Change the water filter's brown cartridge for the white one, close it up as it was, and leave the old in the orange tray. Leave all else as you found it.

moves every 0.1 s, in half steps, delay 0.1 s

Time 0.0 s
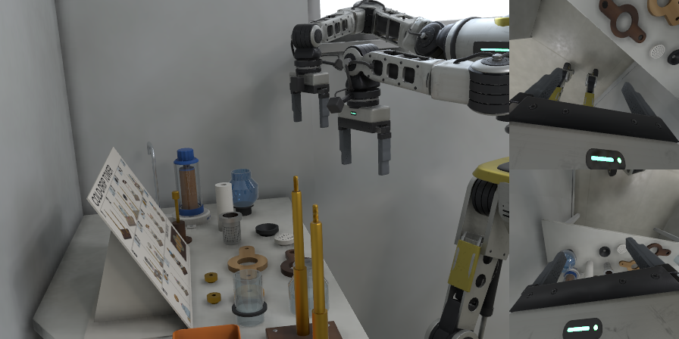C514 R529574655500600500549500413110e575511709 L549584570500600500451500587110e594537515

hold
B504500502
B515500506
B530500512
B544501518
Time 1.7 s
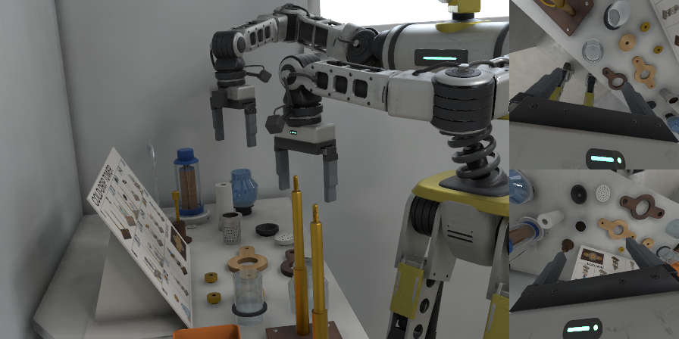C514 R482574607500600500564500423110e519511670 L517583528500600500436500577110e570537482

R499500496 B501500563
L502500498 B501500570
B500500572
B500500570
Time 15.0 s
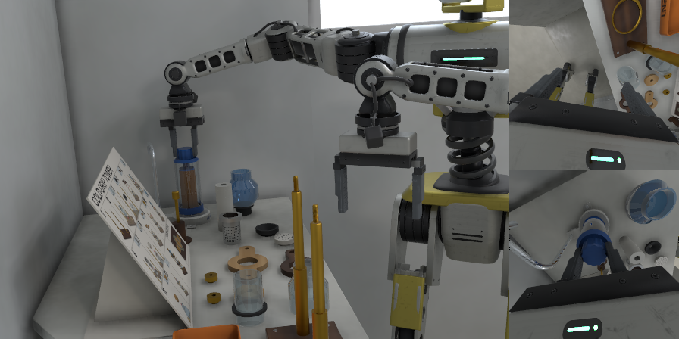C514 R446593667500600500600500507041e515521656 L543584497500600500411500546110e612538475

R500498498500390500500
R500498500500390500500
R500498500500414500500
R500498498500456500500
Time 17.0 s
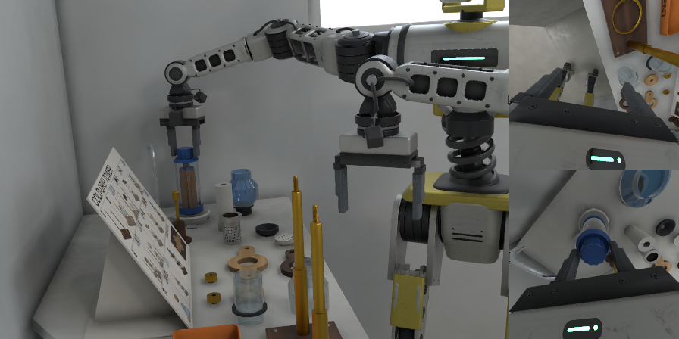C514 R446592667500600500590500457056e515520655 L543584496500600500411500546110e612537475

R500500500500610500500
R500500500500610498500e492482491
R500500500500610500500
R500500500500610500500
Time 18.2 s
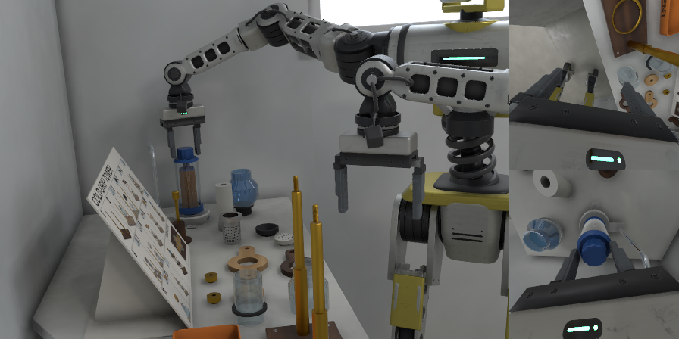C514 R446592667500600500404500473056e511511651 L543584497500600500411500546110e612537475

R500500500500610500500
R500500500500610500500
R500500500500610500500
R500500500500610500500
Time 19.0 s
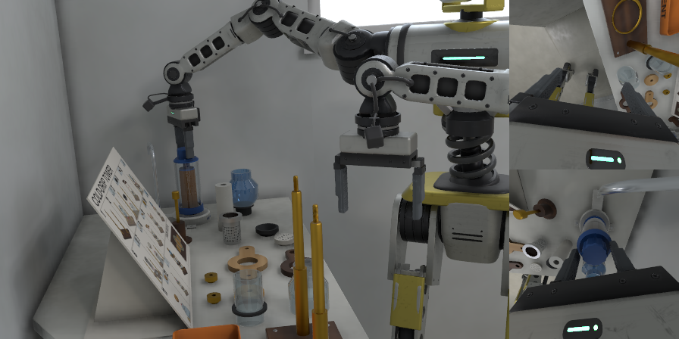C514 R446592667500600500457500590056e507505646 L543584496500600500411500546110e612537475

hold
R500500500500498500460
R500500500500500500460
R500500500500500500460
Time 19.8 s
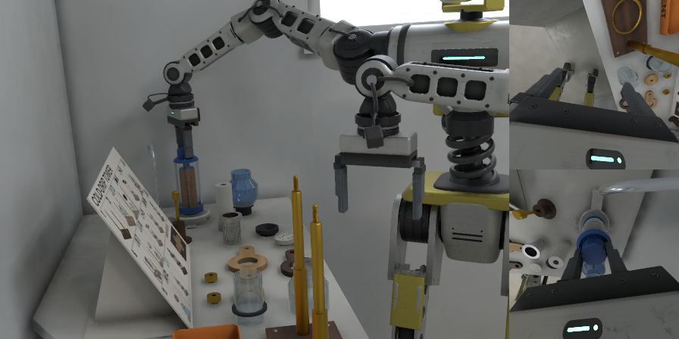C514 R446592667500600500452500588041e507505646 L543584497500600500411500546110e612537475

R500500498500396500500
R500500498500392500500
R500500498500392500500
R502500498500392500500
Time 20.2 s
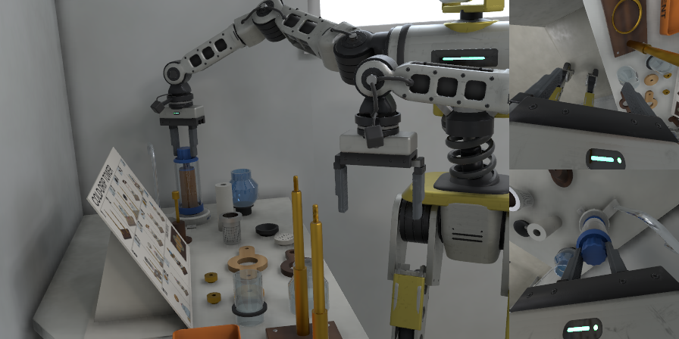C514 R446592667500600500405500532041e509508648 L543584497500600500411500546110e612537475

R502500498498392500500
R502500498498392500500
R502498498498392500500
R502498498498392500500
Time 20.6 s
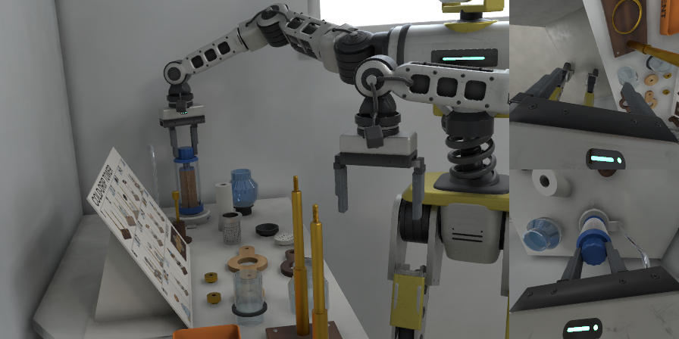C514 R446592667500600500411500455041e511511651 L543584497500600500411500546110e612537475

R502498498498392500500
R502498498498392500500e505512507
R502498498498392500500
R502498498498392500500
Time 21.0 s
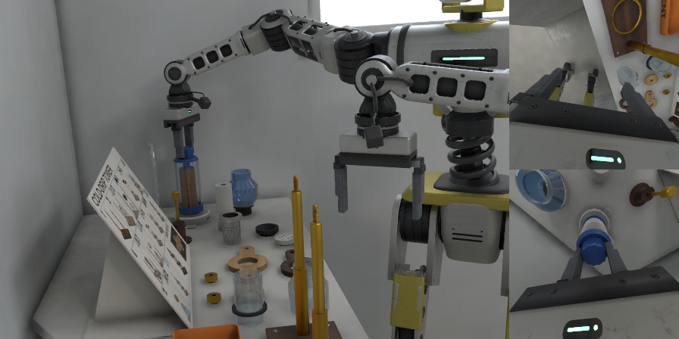C514 R446592667500600500469500405041e513514653 L543584497500600500411500546110e612537475

R502498498500392500500
R502498498500392500500
R502498498500392500500
R502498500500392500500
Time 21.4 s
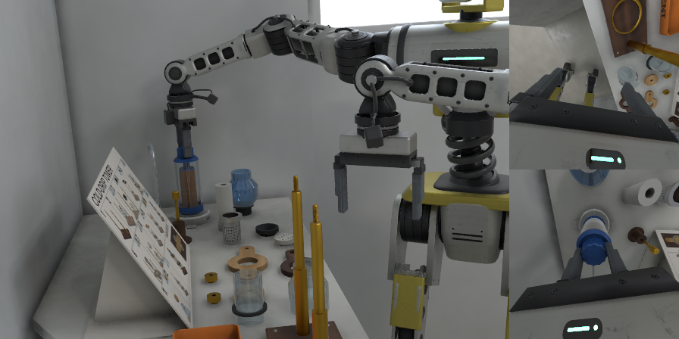C514 R446592667500600500546500411041e514517655 L543584497500600500411500546110e612537475

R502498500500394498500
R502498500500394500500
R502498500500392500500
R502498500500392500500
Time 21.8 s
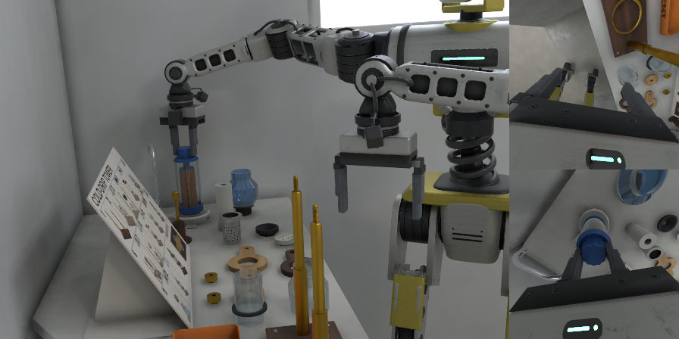C514 R446592667500600500595500470041e516520655 L543584497500600500411500546110e612537475

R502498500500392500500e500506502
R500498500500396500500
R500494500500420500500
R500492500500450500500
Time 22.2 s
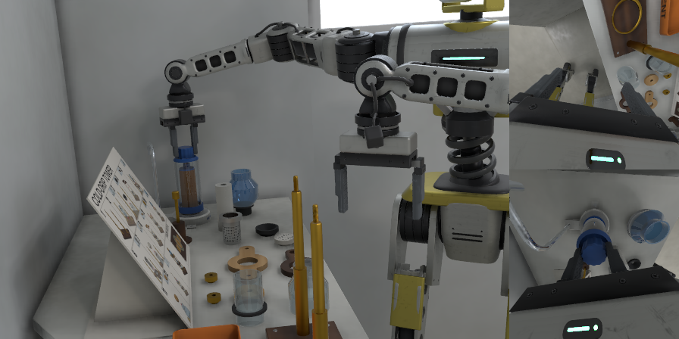C514 R446592667500600500590500544041e516522656 L543584496500600500411500546110e612537475

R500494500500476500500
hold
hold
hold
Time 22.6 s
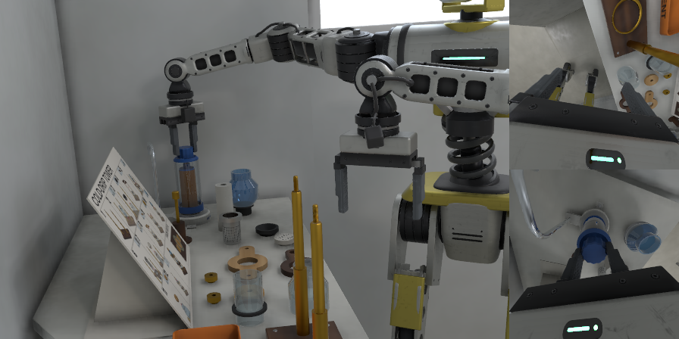C514 R446591667500600500582500558042e516522656 L543584496500600500411500546110e612537475

hold
R500500500500500500513
hold
hold
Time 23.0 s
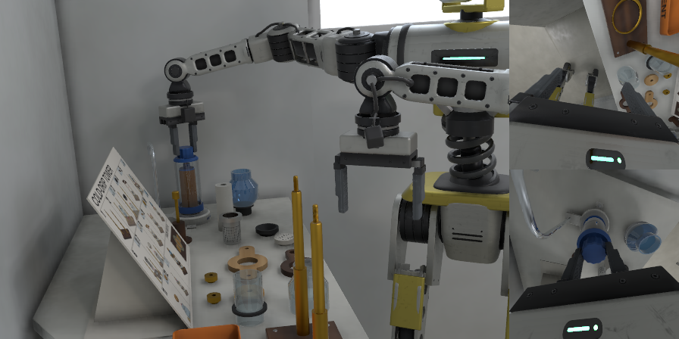C514 R446591667500600500582500558053e516522656 L543584497500600500411500546110e612537475

hold
R500500500500506500500
R500502500500532500500
R500504500500558500500
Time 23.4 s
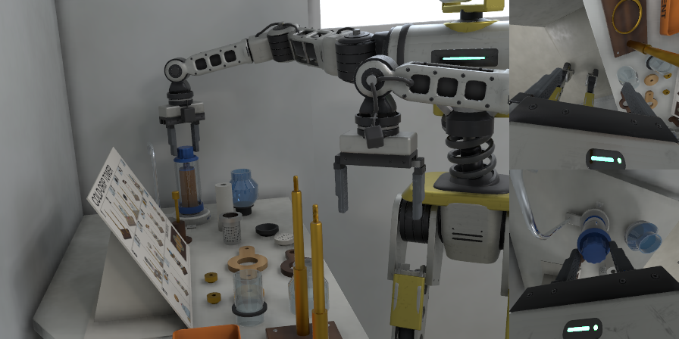C514 R446591667500600500584500554054e516522656 L543584496500600500411500546110e612537475

R500504500500568500500
R500504500500564500500
R500502500500540500500
hold
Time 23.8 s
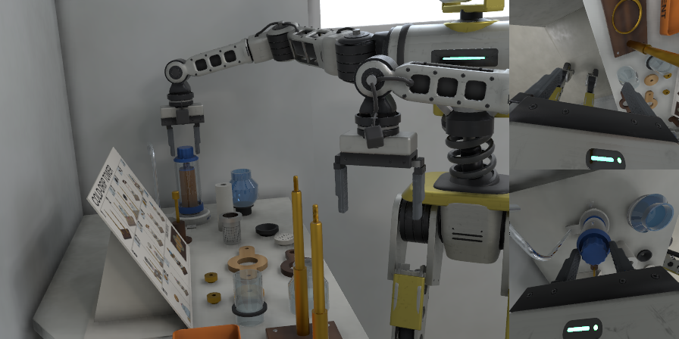C514 R446592667500600500599500511054e516522656 L543584496500600500411500546110e612537475

hold
R500500500500498500460
R500500500500500500460
R500500500500500500460
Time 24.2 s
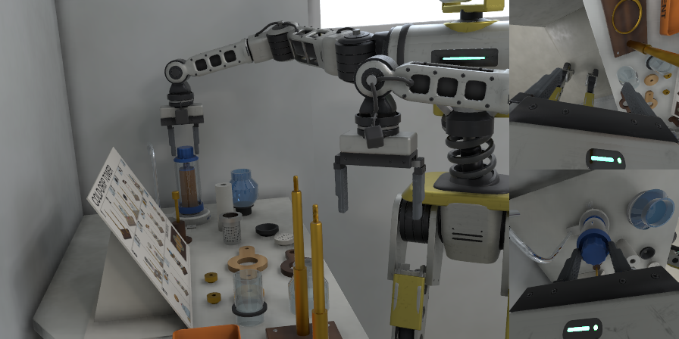C514 R446592667500600500600500509041e516521656 L543584496500600500411500546110e612537475

R500500500500500500490
R500500500500500500490
R500500500500478500490
R500500500500442500500
R500500500500420500500
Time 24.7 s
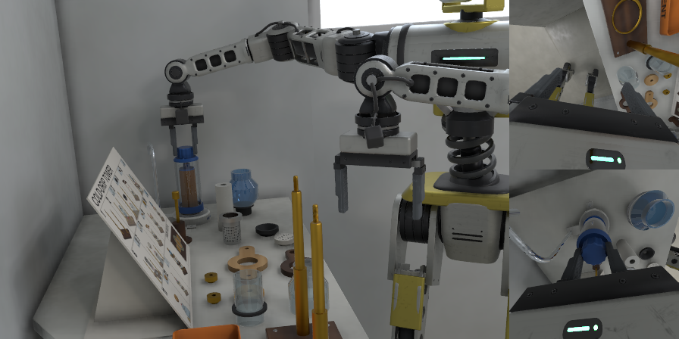C514 R446592667499600500599501515041e516522656 L543584496500600500411500546110e612537475

R500500500502414500500
R500498500502424500500
R500494500500444500500
R500494500500468500500
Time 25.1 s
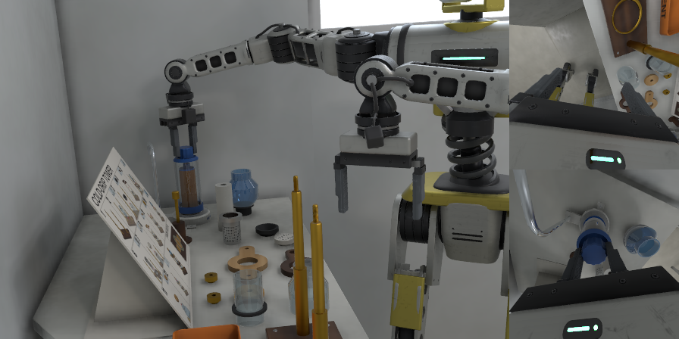C514 R446592667500600500574500567041e516523656 L543584496500600500411500546110e612537475

R500496500
R500498500
R500498500500500500500
hold
R500488500
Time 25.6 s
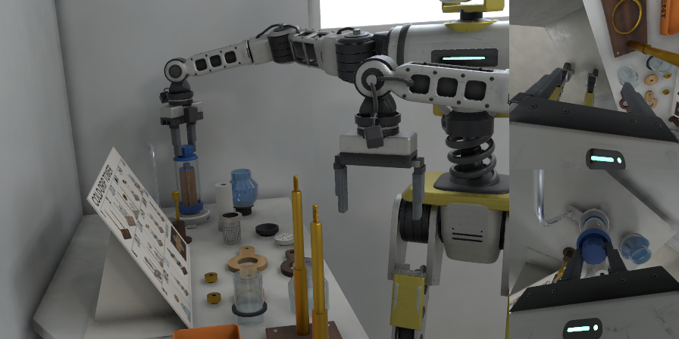C514 R446591667500600500564500577041e516523656 L543584497500600500411500546110e612537475

R500472500
R500450500e504470497
R502430500e504464497
R502412500
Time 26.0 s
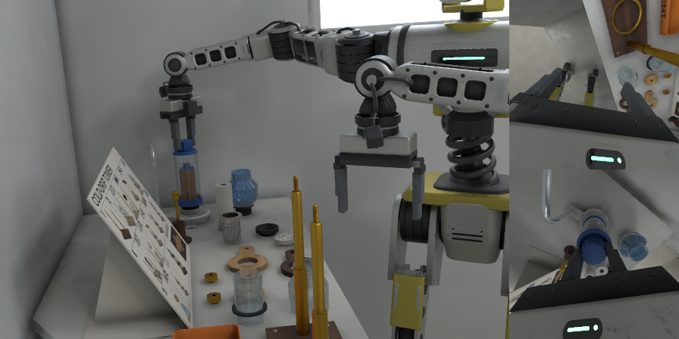C514 R446585667500600500564500577041e517520656 L543584497500600500411500546110e612538475

R500400500
R500402500
R500412500
R495430493
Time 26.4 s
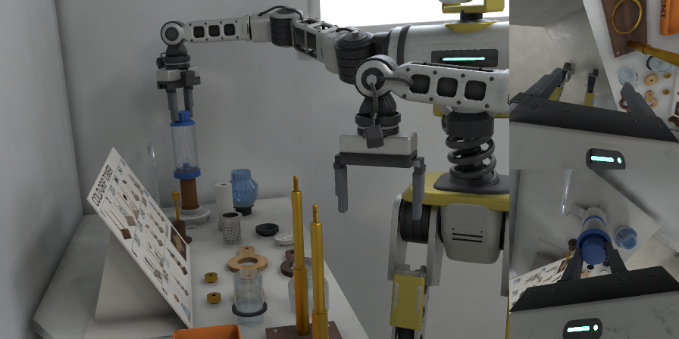C514 R446565667500600500564500577041e517512655 L543584497500600500411500546110e612538475

R486448482
R470472463
R455494446
R444518431
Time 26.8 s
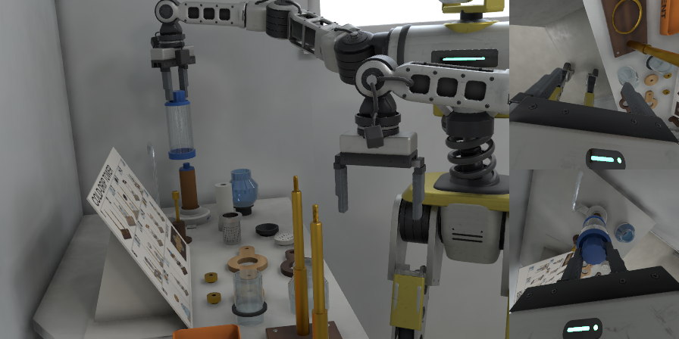C514 R443553663500600500564500577041e514508652 L543584497500600500411500546110e612538475

R441538428
R449560437e454520472
R460578451e468526480
R473592466e473530487
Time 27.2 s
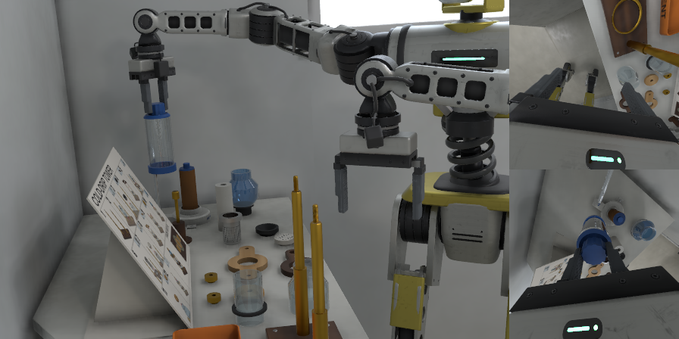C514 R431561649500600500564500577041e503511645 L543584496500600500411500546110e612537475

R484602479
R492600489
R495592495
R498578498
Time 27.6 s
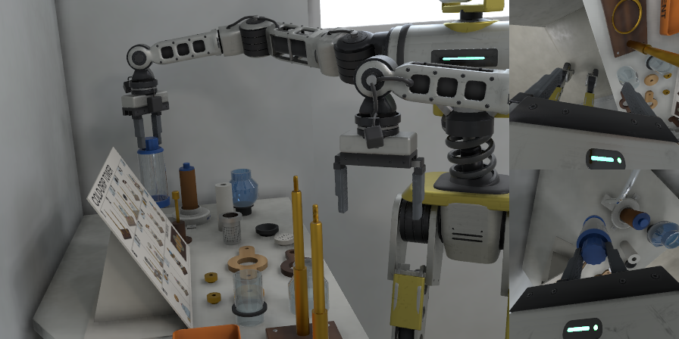C514 R427582643500600500564500577041e499518643 L543584497500600500411500546110e612537475

R500564498
R502546500
R502530500
R500516502
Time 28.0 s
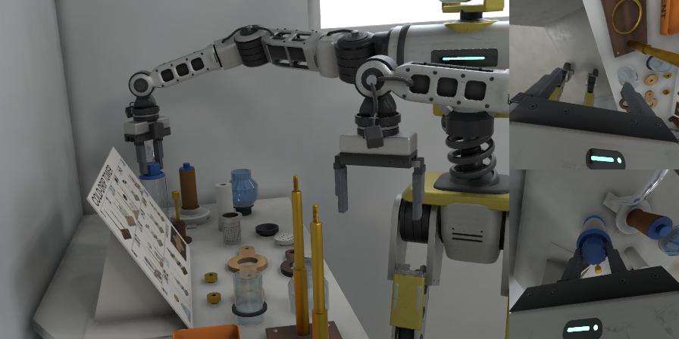C514 R427597643500600500564500577041e497522641 L543584497500600500411500546110e612537475

hold
R500500500
hold
R500498500500500500525
R500500500
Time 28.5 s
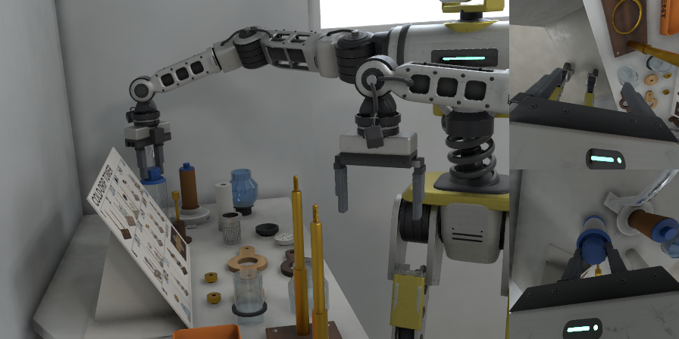C514 R427599643500600500564500577041e496523641 L543584496500600500411500546110e612537475

hold
hold
hold
R500486500
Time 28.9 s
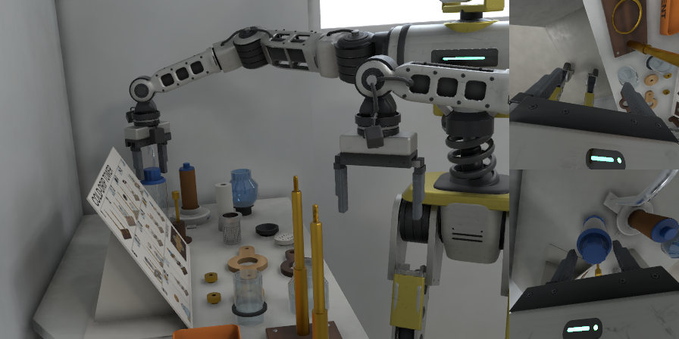C514 R427599643500600500564500577066e496523641 L543584496500600500411500546110e612537475

R500464500500502500500
R505450507500504500500
R516450517500506500500
R530466537500506500500
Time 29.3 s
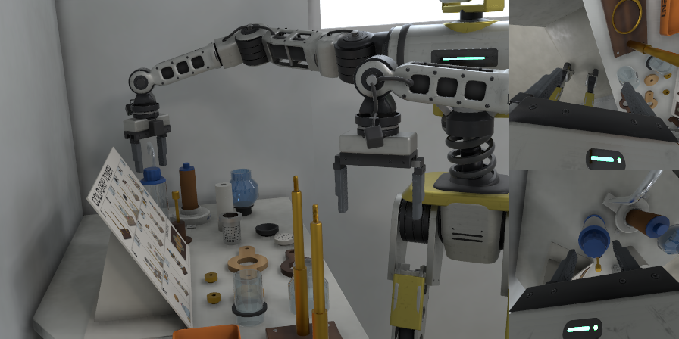C514 R427593644500600500565500576066e498521642 L543584496500600500411500546110e612537475

R546486556500506500500
R556508571500506500500
R561522576500506500500
R556536569500506500500
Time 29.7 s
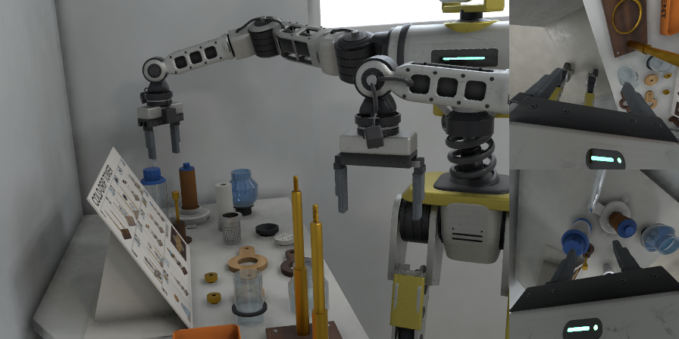C514 R436589655500600500569500573066e506518649 L543584497500600500411500546110e612537475

R546550556500506498500
R529560535500506498500
R513564516500506500500
R503556504500506500500
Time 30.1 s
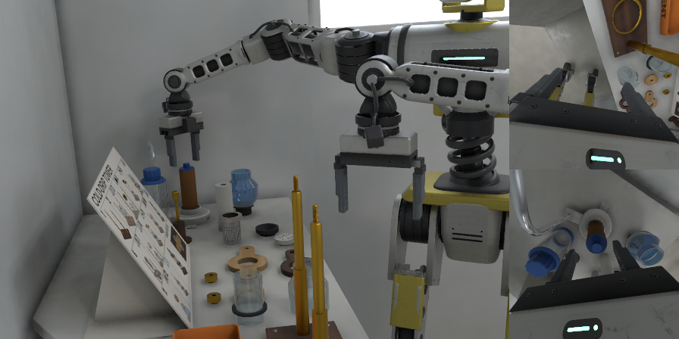C514 R446599666500600500572500570066e513521654 L543584497500600500411500546110e612537475

R498544500500504500500
R498526500
R500510502
hold
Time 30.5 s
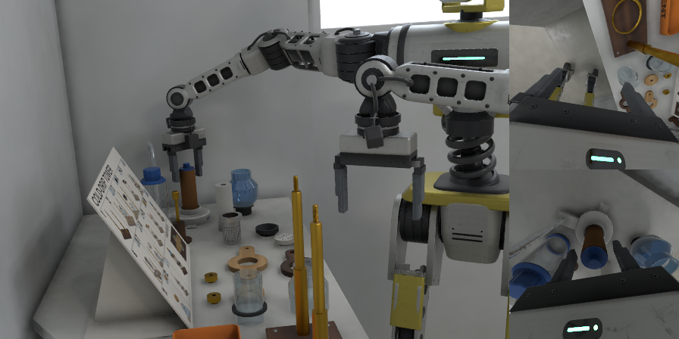C514 R446609667500600500574500567066e511526654 L543584497500600500411500546110e612537475

hold
R500500500500500500460
R500500500500500500460
R500500500500500500460
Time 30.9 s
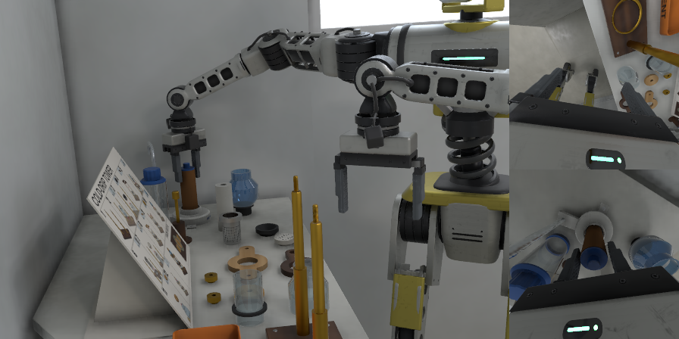C514 R446609667500600500574500568041e511526654 L543584496500600500411500546110e612537475

R500500500500500500490
R500500500500500500490
R500488500500500500490
R500468500
R503454495
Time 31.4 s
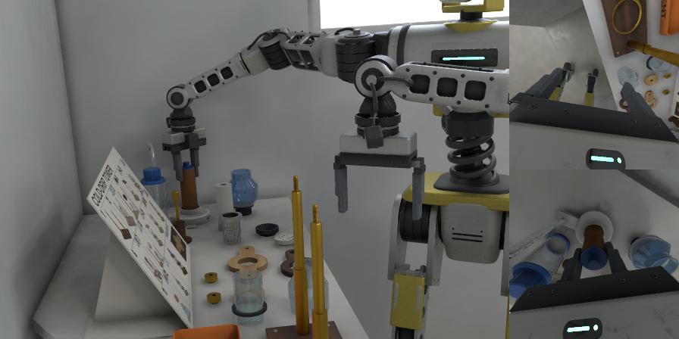C514 R446607667500600500574500568041e511526654 L543584497500600500411500546110e612537475

R508450486e517462505
R516456464
R525468438
R530478415
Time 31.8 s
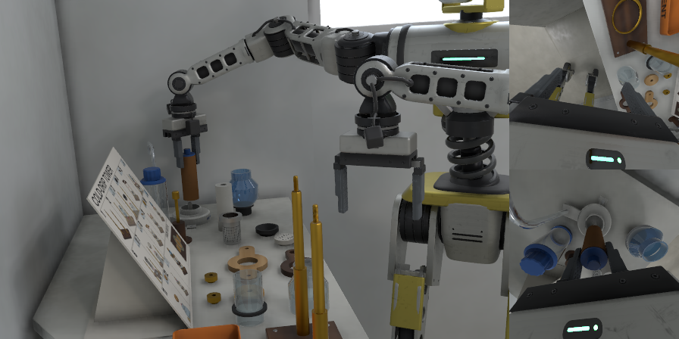C514 R448598662500600500574500568041e515518655 L543584497500600500411500546110e612538476

R534482402
R533484396
R532486392
R530488390
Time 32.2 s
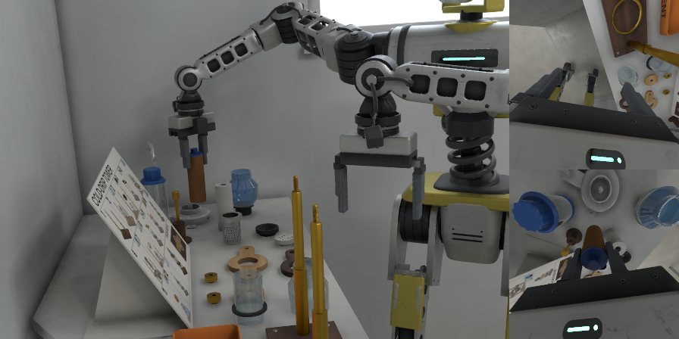C514 R455594641500600500574500568041e520510656 L543584496500600500411500546110e612538476

R528488391
R526488391
R525490389
R523490390
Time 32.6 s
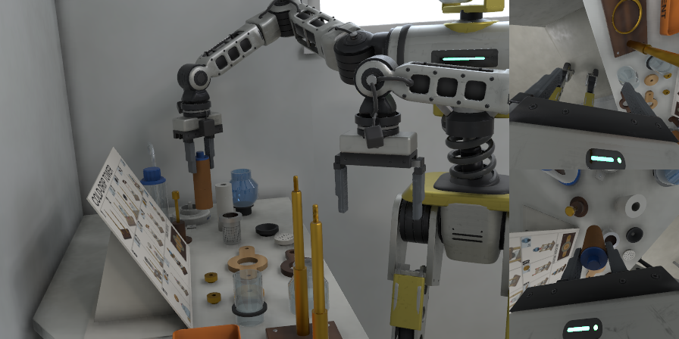C514 R461591617500600500574500568041e517506653 L543584497500600500411500546110e612538476

R521490390
R520490390
R519492388
R517492389
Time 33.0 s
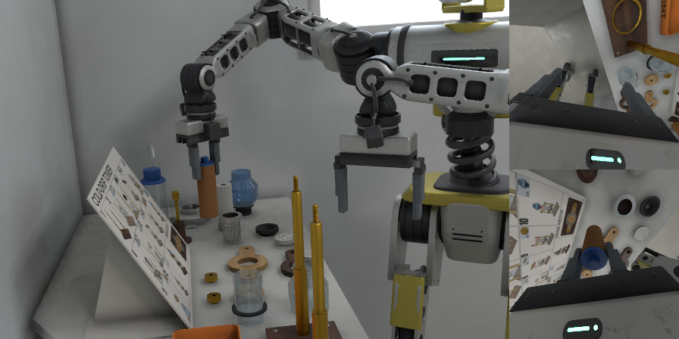C514 R466589594500600500574500568041e508507648 L543584497500600500411500546110e612538475

R517492389
R515492389
R515492389
R513494388
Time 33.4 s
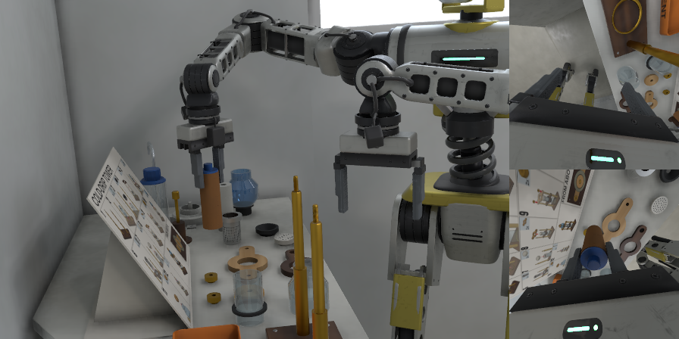C514 R469588570500600500574500568041e495514638 L543584497500600500411500546110e612538475

R511494388
R511494388
R509494388
R509496386e467564390
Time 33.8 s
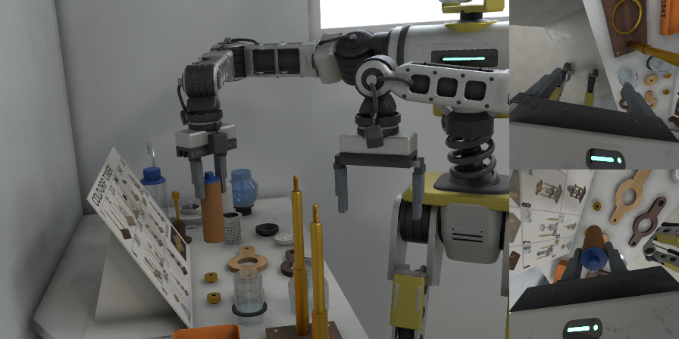C514 R472586546500600500574500567041e482529620 L543584497500600500411500546110e612538475

R509498386e478554384
R506498385e488542384
R505502387e498534382
R503504387e506524385
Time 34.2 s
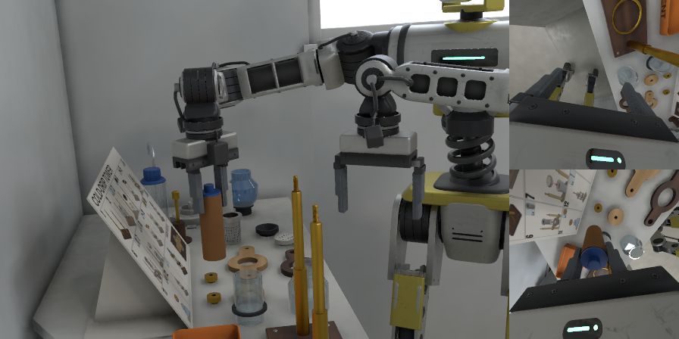C514 R473586522500600500574500567041e477541596 L543584496500600500411500546110e612537475

R501506388e514516385
R497510389e523510386
R495518389e531504388
R492528398e538502399
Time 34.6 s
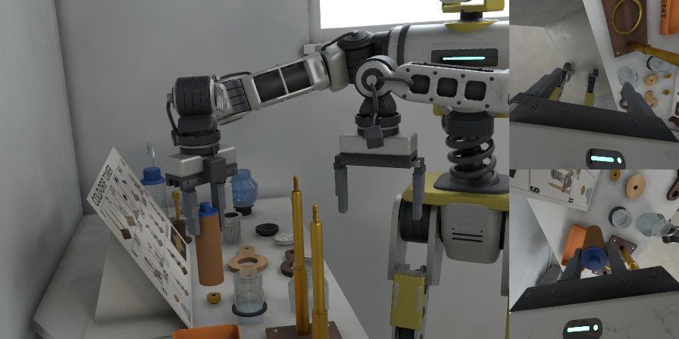C514 R473588498501600501574499567041e480545571 L543584497500600500411500546110e612537475

R491536412e540500411
R492546436
R493550463
R495538485
